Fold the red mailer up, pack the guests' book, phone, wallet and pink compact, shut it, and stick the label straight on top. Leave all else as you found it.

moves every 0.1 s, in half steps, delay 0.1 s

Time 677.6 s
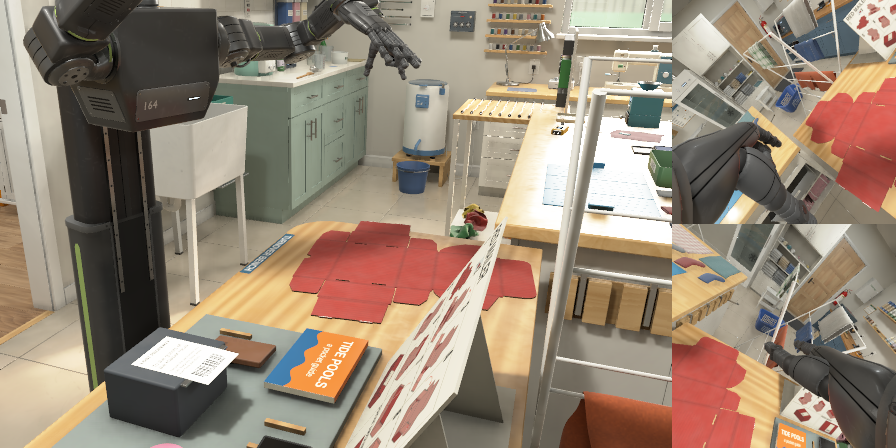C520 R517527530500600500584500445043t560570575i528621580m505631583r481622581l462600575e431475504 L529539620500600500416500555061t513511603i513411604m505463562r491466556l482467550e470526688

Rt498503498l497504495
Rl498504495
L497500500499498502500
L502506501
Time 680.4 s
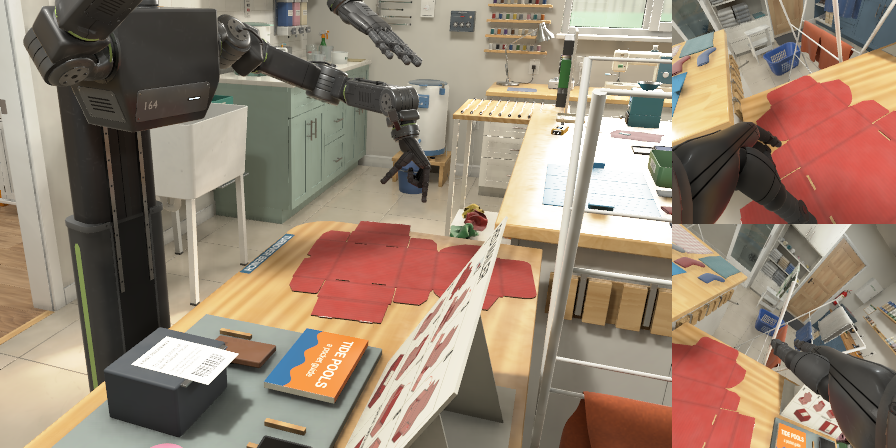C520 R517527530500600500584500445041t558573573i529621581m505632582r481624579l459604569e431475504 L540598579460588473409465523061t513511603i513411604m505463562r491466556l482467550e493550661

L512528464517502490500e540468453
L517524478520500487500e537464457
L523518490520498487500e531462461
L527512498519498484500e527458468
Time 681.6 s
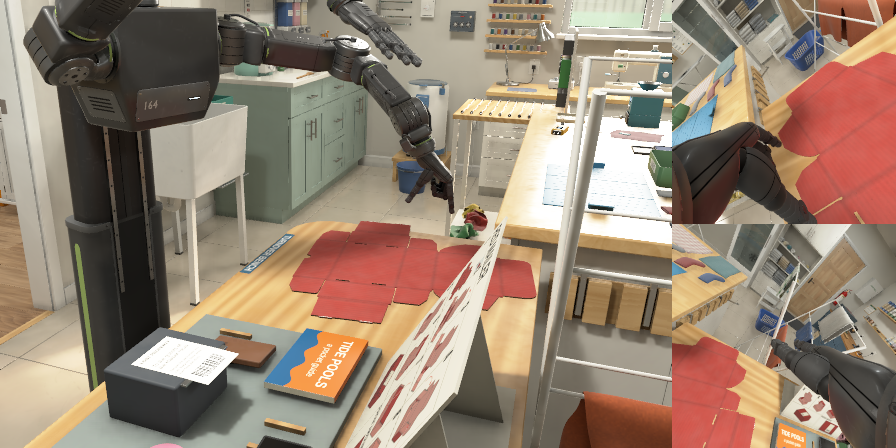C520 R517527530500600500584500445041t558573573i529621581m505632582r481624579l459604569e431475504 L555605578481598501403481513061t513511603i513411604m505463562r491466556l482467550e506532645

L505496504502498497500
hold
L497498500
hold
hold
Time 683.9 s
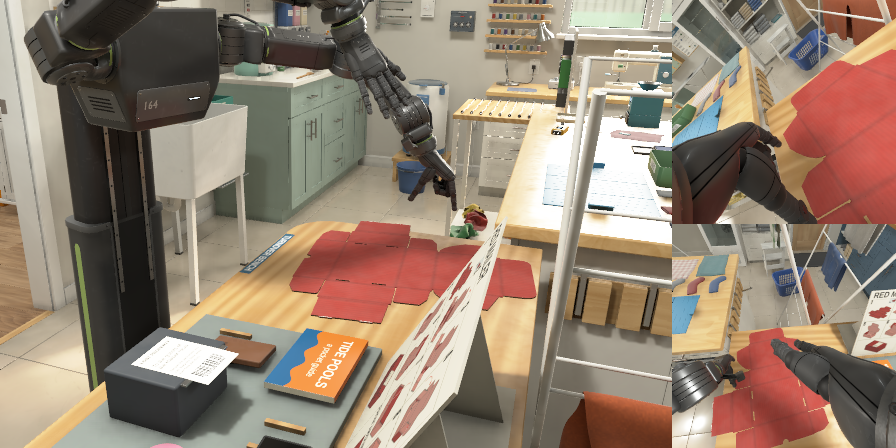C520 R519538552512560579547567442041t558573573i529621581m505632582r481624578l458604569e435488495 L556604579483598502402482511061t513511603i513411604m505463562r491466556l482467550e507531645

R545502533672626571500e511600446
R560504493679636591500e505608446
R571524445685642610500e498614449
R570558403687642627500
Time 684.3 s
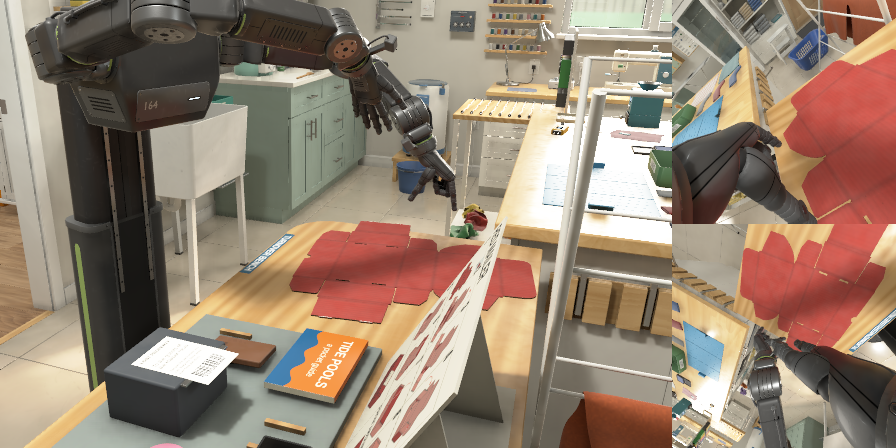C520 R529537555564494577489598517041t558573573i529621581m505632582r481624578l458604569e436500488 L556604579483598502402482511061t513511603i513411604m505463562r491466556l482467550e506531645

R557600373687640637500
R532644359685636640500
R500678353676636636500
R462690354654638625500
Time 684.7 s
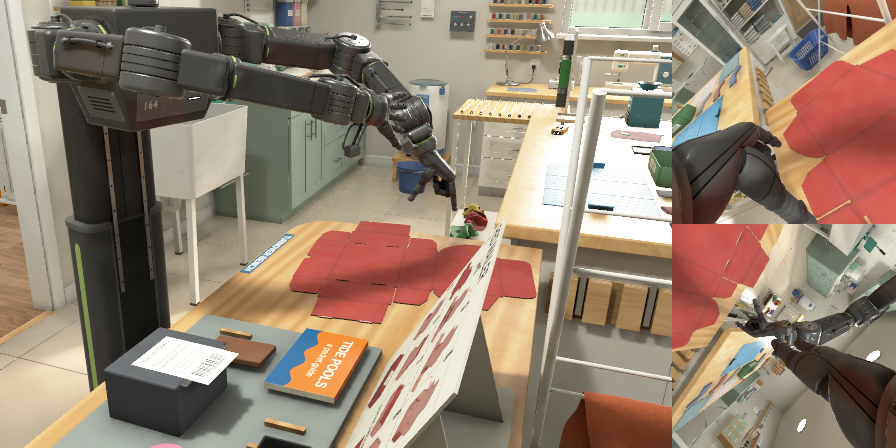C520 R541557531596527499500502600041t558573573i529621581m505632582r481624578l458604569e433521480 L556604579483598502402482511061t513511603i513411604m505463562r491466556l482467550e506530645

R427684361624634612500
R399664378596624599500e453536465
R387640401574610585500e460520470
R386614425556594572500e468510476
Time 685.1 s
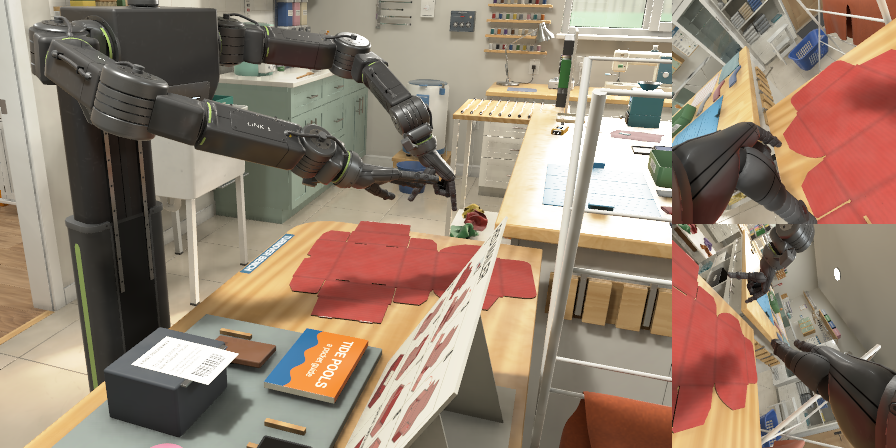C520 R527591506543589485582468547041t558573573i529621581m505632582r481624578l458604569e425534474 L556604579483598502402482511061t513511603i513411604m505463562r491466556l482467550e506530645

R397590448541578558500e473510482
R416564465528558543500e481506488
R444540478516538529500
R470518490508520516500
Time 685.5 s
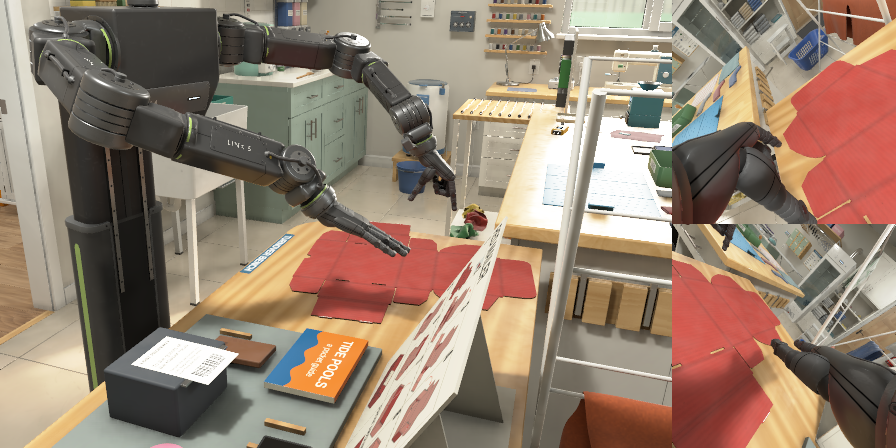C520 R508608497504600499600495497041t558573573i529621581m505632582r481624578l458604569e418536469 L556604579483598502402482511061t513511603i513411604m505463562r491466556l482467550e506530645

hold
hold
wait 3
R496498499
R493496500
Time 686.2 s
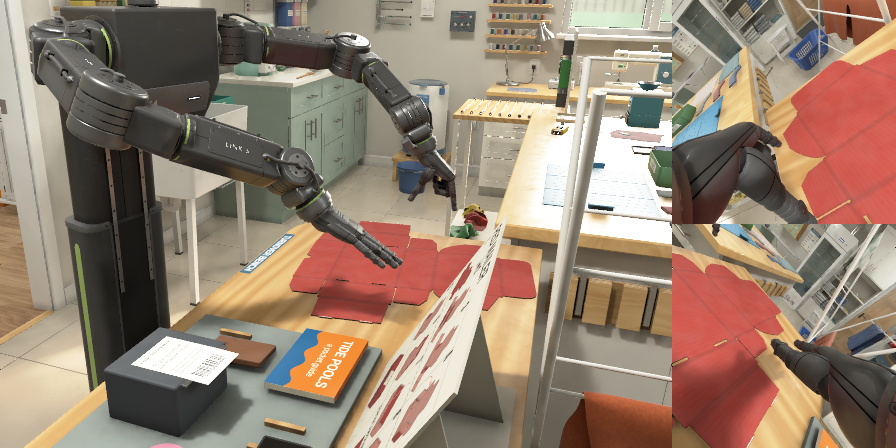C520 R506608497501600500600499493041t558573573i529621581m505632582r481624578l458604569e418536469 L556604579483598502402482511061t513511603i513411604m505463562r491466556l482467550e506530645

hold
R496498499
hold
hold
R497544500 L497544500t500498500i500501500
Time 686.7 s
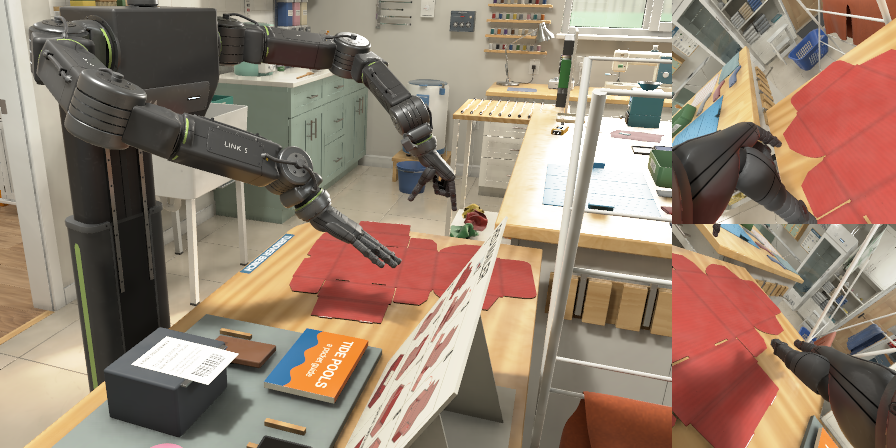C520 R506608496501600500600499493041t558573573i529621581m505632582r481624578l458604569e418536469 L556604579483598502402482511061t513511603i513411604m505463562r491466556l482467550e506530645

R499586502498498499500 L497586500t500493501i500507501
R499604502 L497604500t500491499i500511496
R499592502 L498588499t500488494i500515489e502538467
R496570499 L497566498500502497500t500487487i500512487
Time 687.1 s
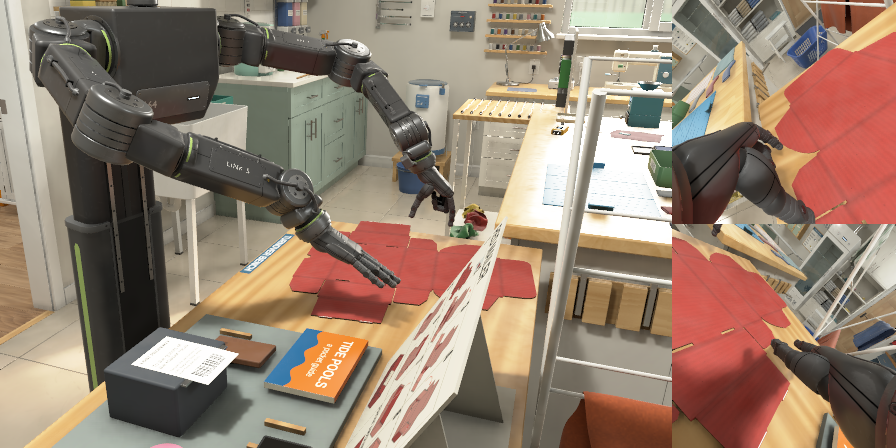C520 R506620497501600500600499494041t558573573i529621581m505632582r481624578l458604569e419543472 L556616579482598502402482511050t513504604i513419604m505463562r491466556l482467550e507536641

R494550501e508528519 L496548499t500489491i499504497
R494526501 L496526499t500491498i501507499m500500499r500500498l501500498
R496512502 L497510500t499501498i500501498m501500500r501500500l501500500
Lt499500500i500501499m501500500
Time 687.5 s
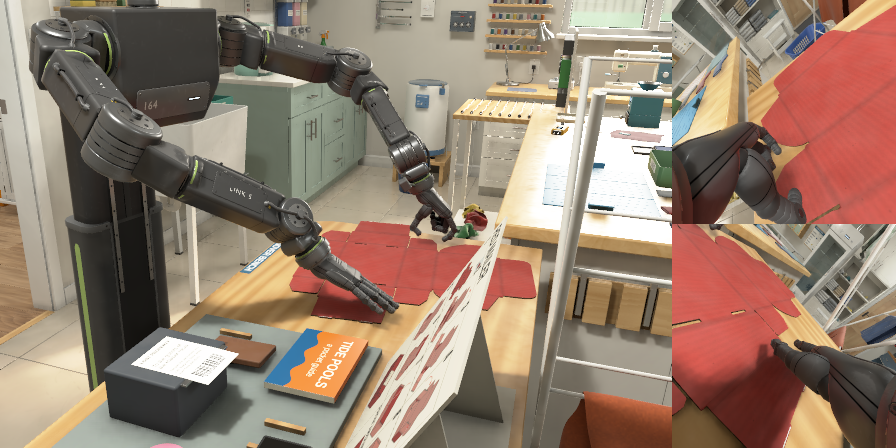C520 R506630497502600500600498494041t558573573i529621581m505632582r481624578l458604569e420549475 L556626579483599502402483512029t513489594i513431595m505463562r491466555l482467550e507540638

Lt500491498i500507498m500500498r500500498l500500499
Lt500500497i500499498m499500500r499500500l500500501
L497500500t501498498i501503497r499500500l500500499
R499504502 L499504502t500505498i499495499r500500501l500500501
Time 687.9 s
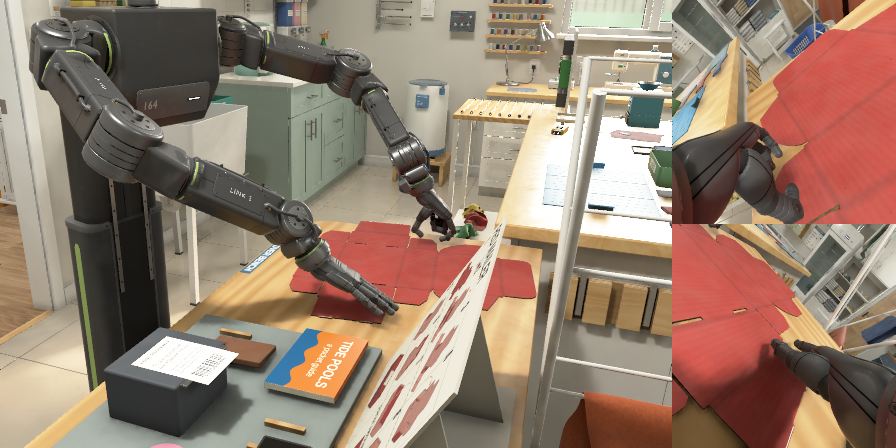C520 R506631497502600499600498494041t558573573i529621581m505632582r481624578l458604569e420549475 L556627579483599502402483512022t513485592i513437592m505463561r492466554l482467549e507540638

R502510501 L499510502m500500501
R502514501 L502512501
R502514501 L502512501
hold
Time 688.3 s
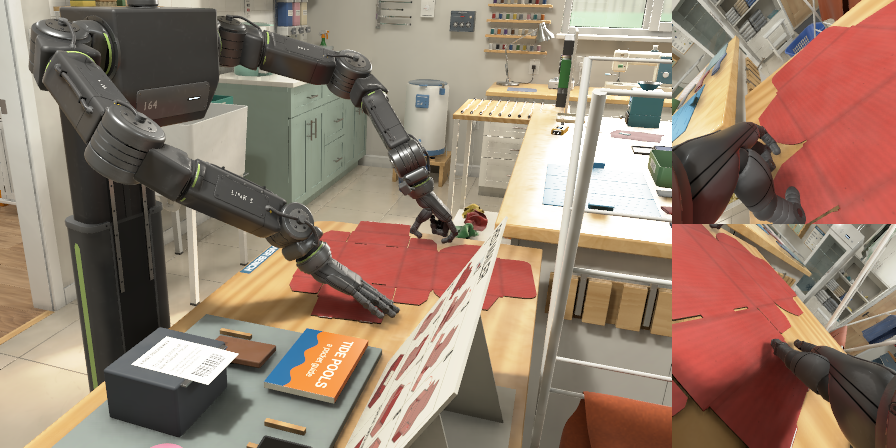C520 R507633497502600499600498494041t558573573i529621581m505632582r481624578l458604569e421551477 L556629579483599502402483512029t513489591i513432591m505463562r492466555l482467550e507542637

L499502502
L497500500
hold
hold
R497500500
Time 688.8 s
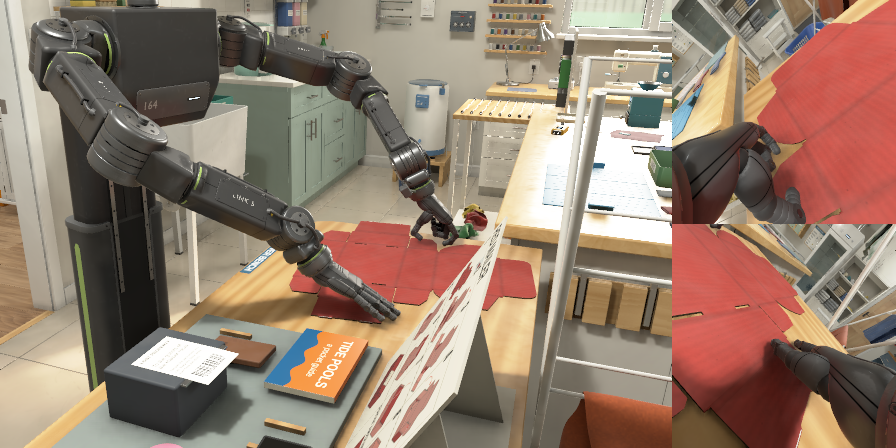C520 R507634497502600499600498494041t558573573i529621581m505632582r481624578l458604569e422551477 L557630580483599502402483512029t513490591i513432591m505463562r492466555l482467550e507542637

hold
R497502500 L497500500
L497502500
R497502500
R497502500 L496502499
R494502501 L494504501
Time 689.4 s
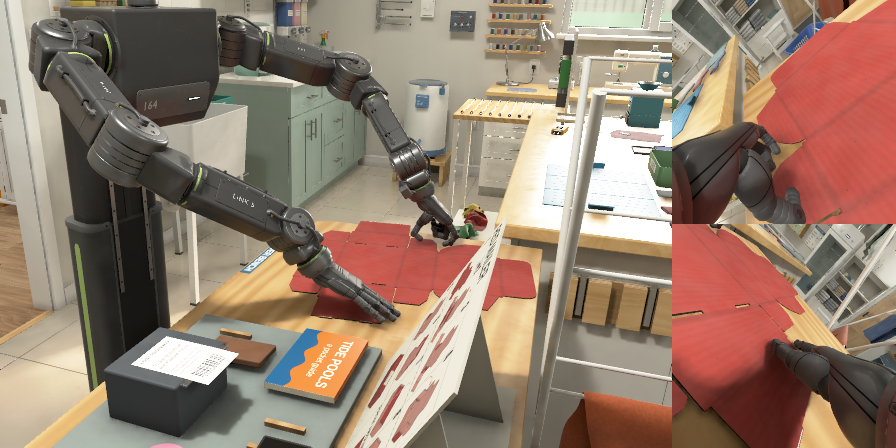C520 R507634497502600499600498494041t558573573i529621581m505632582r481624578l458604569e422552477 L557630580483599502402483512029t513490591i513432591m505463562r492466555l482467550e506542636

R488502503 L486504502
R478502503 L478502503i500500501
R469500505500502500500i500502497 L473502502
R462500507500504500500i500503496 L473502500502504501500i500500502
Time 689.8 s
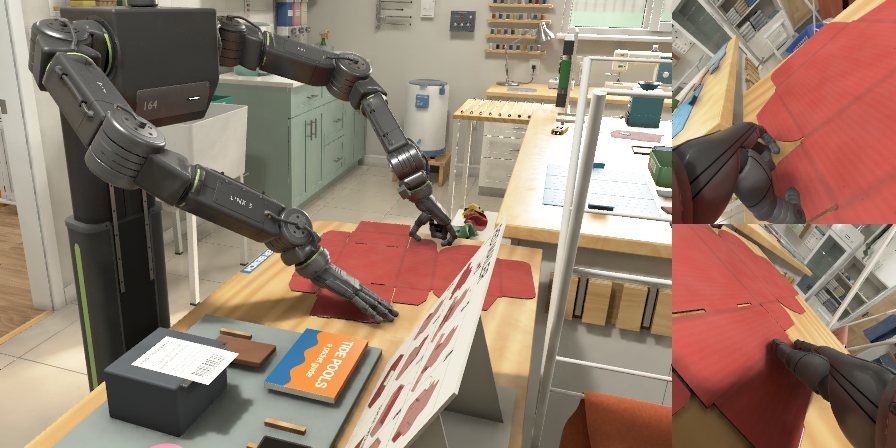C520 R505635497502600499600498494041t558573573i529621580m505633581r481624578l458604569e420552477 L555630580484599502402484512030t513490591i513431590m505463562r492466555l482467550e506542637

R454502508502506501500m500498501 L471502496502506501500
R446502509502508501500 L466502492500508503500
R441502509500510500500i500499501m500498502 L462502491500510503500
R437502511500510500500m500497503 L459502492500510503500
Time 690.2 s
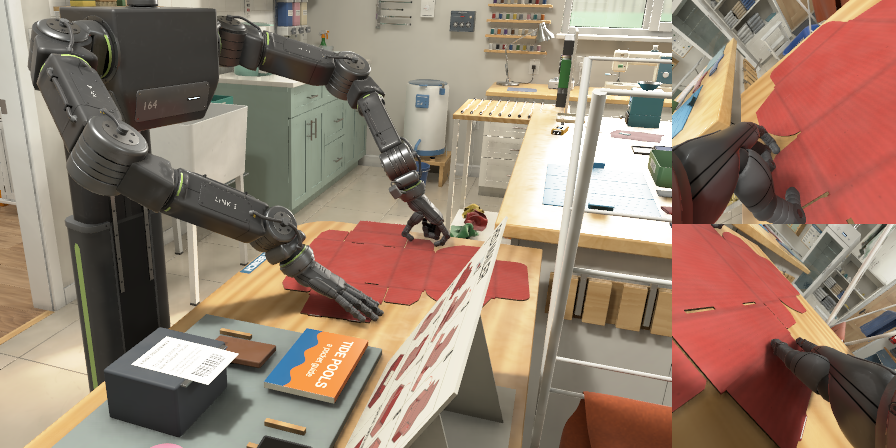C520 R497635499502600500599498490042t558573573i529624576m505632581r481624578l458604569e411555472 L550630579484599503403483515030t513490591i513431591m505463562r492466555l482467550e506542640

R438502509500508500500m499497504 L460502493500510500500
R441502509502508501500m499497504 L463502493500508500500i500501502
R447504508500508503500m500497505 L468502493500508503500
R457502508500506503500 L472502494500506503500
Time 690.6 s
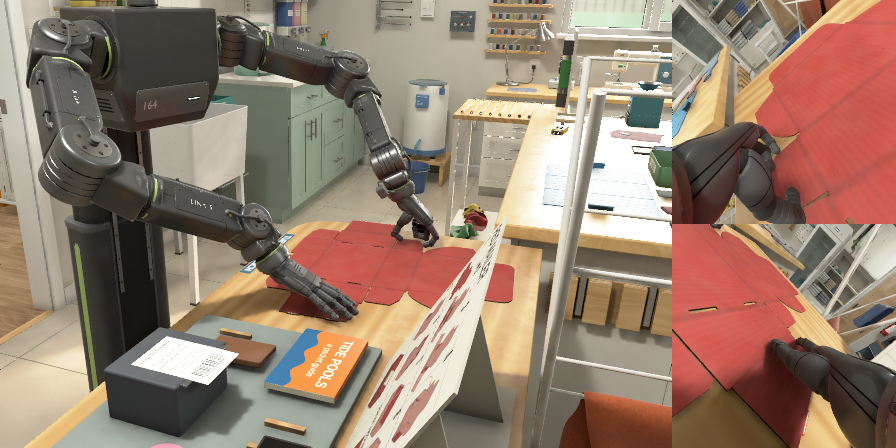C520 R487635500503600499599497485042t558573573i529623577m504632581r481624578l458604569e405557470 L545630578484599503403484520030t513490591i513431591m505463562r492466555l482467550e505542641

R472502504500504503500m500498503
Ri500499501 Li501505500
Li501507500
R496504499m500497504 L489506494i501508500
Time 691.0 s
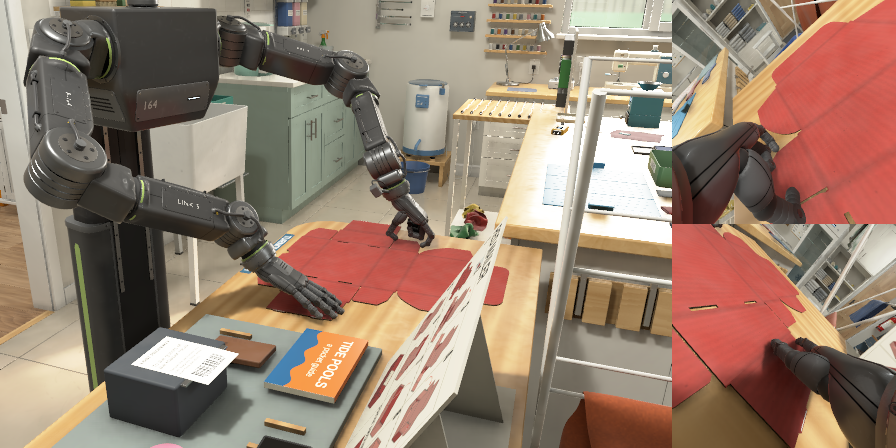C520 R482635501503600499598497482042t558573573i529623577m505632581r481624578l458604569e401558469 L542630578484599504404484522032t513490591i512426592m505463562r492466555l482467550e505542642

L489506494500504503500i501509500
Li502510500
Ri500499502 Li502511499
R496500499 L489502494
R496482499m500496505 L494484498i501507499
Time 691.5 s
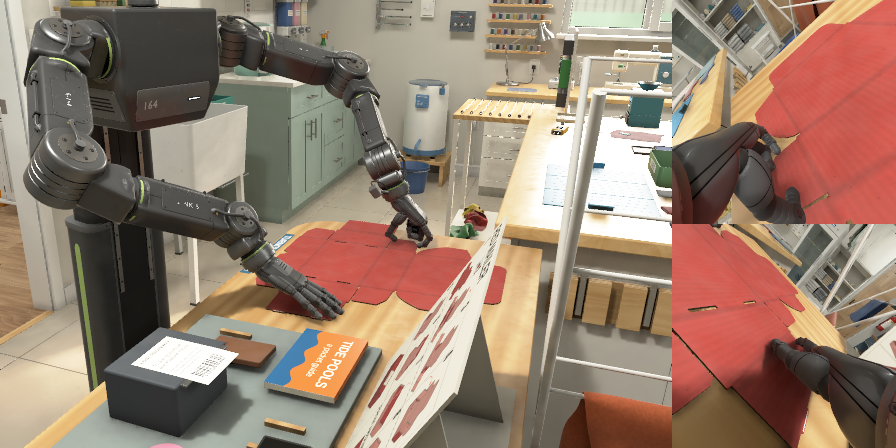C520 R482635501503600499598497482042t558573573i529623577m505633581r481625578l458604569e400558469 L542630577484599504404483523028t513490591i513434591m505463562r492466555l482467550e505542642

R497466508m499496505 L500464500i500502500
R497460540501494498500 L516458495500496500500i499497500
R496466579501488496500i500500499m500502498e521500508 L535464486500494500500i499494501
R495482611500484493500m500503497 L554480481500492500500
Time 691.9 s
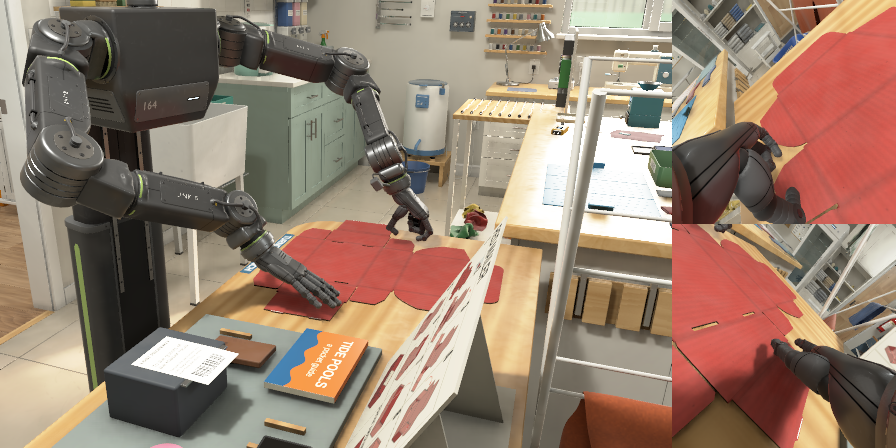C520 R481629507504600500599496485040t558573573i529622579m504630585r481624578l458604569e401557468 L544624576483599504404483522028t513490591i513434591m505463562r492466555l482467550e506540642

R494494628500482493500i500501499 L564492478500490500500
R494502638500480493500 L568498476500490500500i500499500
R494504642502480491500e545544553 L566500475500488500500
R492504641500480490500e547542560 L565500476500488500500e509508432
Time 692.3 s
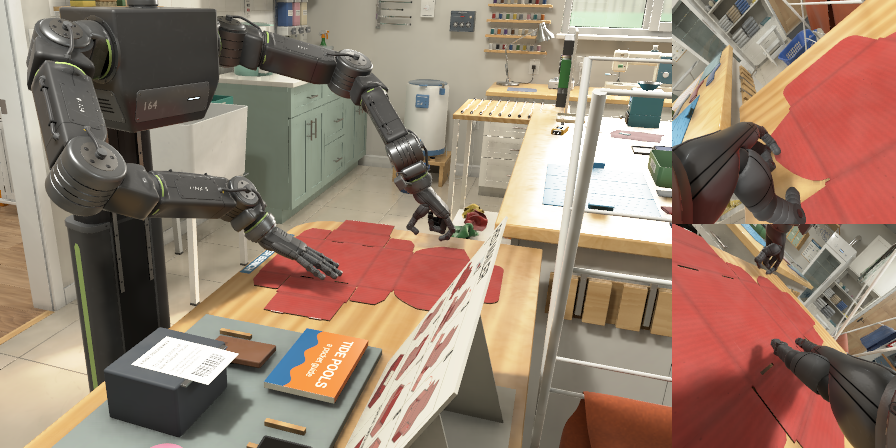C520 R481629532508600500600492497041t558573573i529623578m504631583r481624578l458604569e408564476 L557624572482598503403482516029t513490591i513432592m505463562r492466555l482467550e507541633

R492502638500480490500m500501499e547540565 L565500476500488500500
R493502627500482493500e541536565 L568498476501490498500
R493504610500484493500e535532561 L562500477501490498500
R494516575501488496500 L542500484
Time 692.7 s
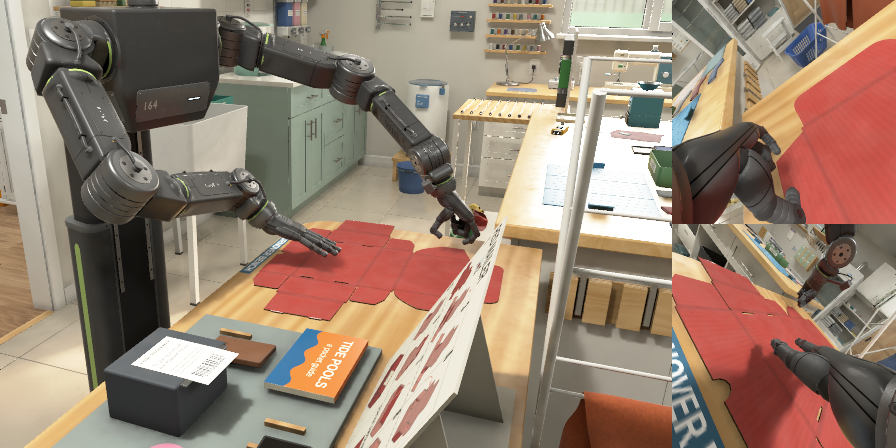C520 R480630555513599501599487508042t558573573i529623578m504632582r481624578l458604569e416571488 L569624567481598502402481509029t513490591i513432592m505463562r492466555l482467550e508543620

R496526542
R497524518
hold
R497504500501500498500
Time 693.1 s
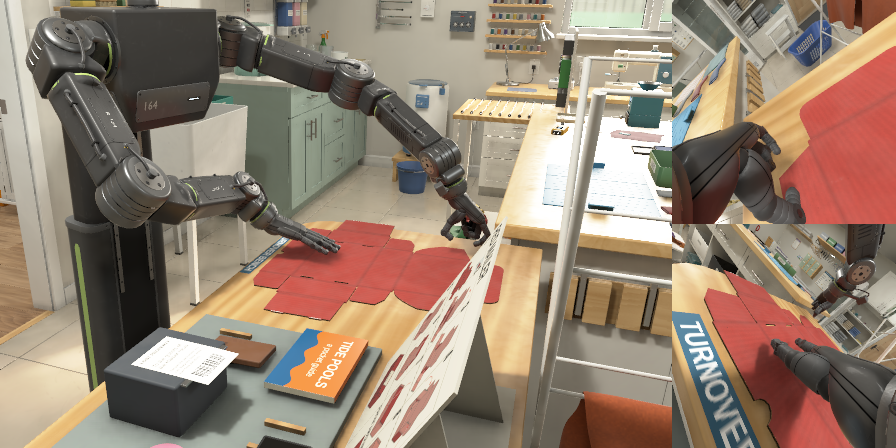C520 R480633561514599502598486511042t558573573i529623578m504632582r481624578l458604569e417574492 L571624566481598502402481508029t513490591i513432592m505463562r492466555l482467550e508544616

hold
hold
R498506499500498497500 L497508508500496497500
R497512500500496497500 L496514515500492497500
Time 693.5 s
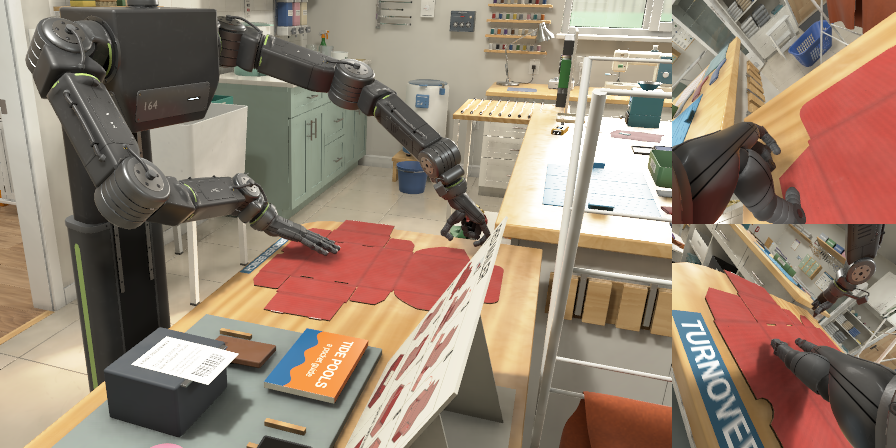C520 R480634561515599502598485511042t558573573i529623578m504632582r481624578l458604569e417574492 L572624566482598502402481507029t513490591i513432592m505463562r492466555l482467550e508544616

R497512500 L496514515
hold
R497500498500498500500
hold
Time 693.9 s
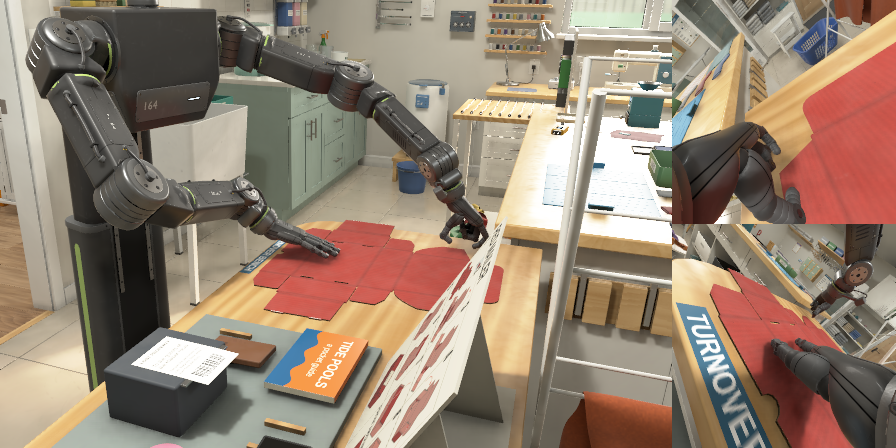C520 R480636561515599502598484513042t558573573i529623578m504632582r481624578l458604569e416575492 L572627569482598501402482504029t513490591i513432592m505463562r492466555l482467550e507545617

hold
hold
R500504500
R500510500
R497514500
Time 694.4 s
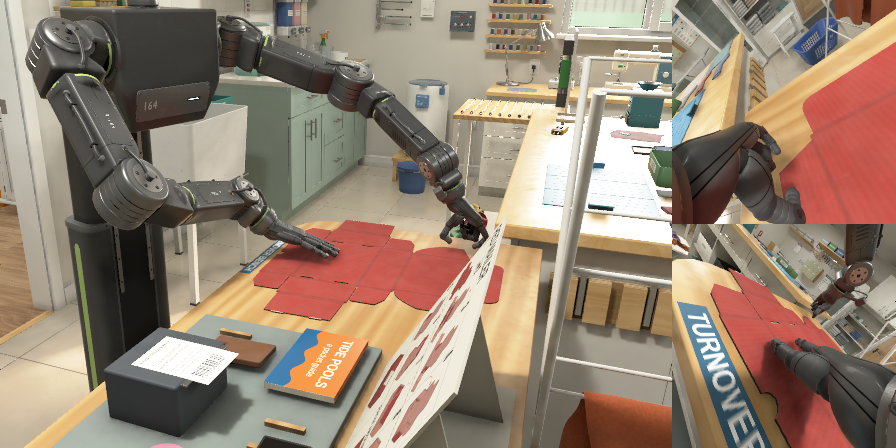C520 R480636561515599502598485513042t558573573i529623578m504632582r481624578l458604569e416575492 L572627568482598501402482504029t513490591i513432592m505463562r492466555l482467550e507545617

R496516499
R497516498
R498514499
R500514500
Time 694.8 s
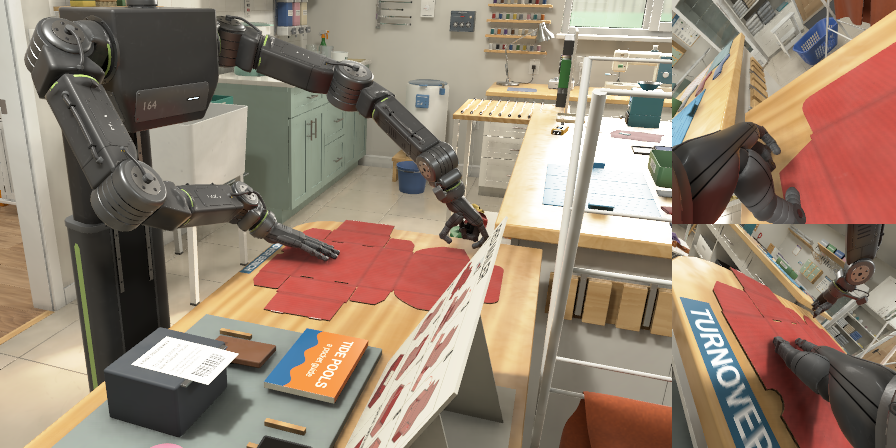C520 R480638561517599503598483514039t558576569i529623578m505633580r481624578l458604569e415576492 L571627568483598501402483504029t513490591i513432592m505463562r492466555l482467550e507546617

R500514500t499497505m500498502
R498514499t498496506m500498503
Rt499495507
Rt499495508m500497504
